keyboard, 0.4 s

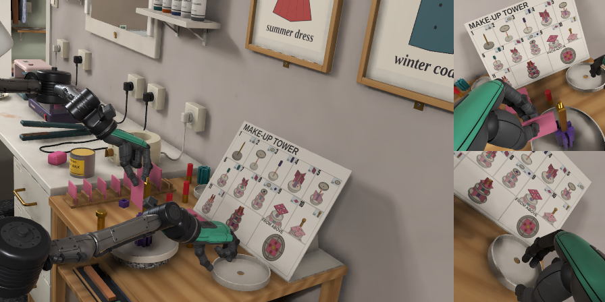R 53 636 1105, 29 94 20, 77 -35 54, 33, tips 15 22 124, 24 71 126, 7 70 126, -10 41 66, -21 39 60. L -155 516 1236, 24 93 -26, -81 5 -58, 0, tips 15 -38 124, 24 -52 125, 7 -53 125, -10 -42 56, -22 -41 51. Base. Camera 1432, 4 32 95, 99 -11 0

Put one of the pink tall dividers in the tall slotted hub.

R> x18 thumb 0 4 0 index -1 -5 0 middle 0 -5 0 L> f12
